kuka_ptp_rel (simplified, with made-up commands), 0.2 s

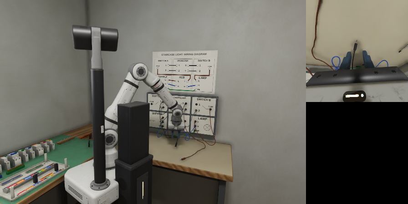R joints 116 21 116 34 35 94, -98 -480 104, 20 -32 -93, 83 55 -1, 32. Torso joints 480. Base. Camera -730 605 556, 61 -78 -16, -79 -62 2

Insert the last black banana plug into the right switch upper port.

PTP_REL {A1 0.35, A2 2.59, A3 1.72, A4 6.55, A5 -3.38, A6 4.76}
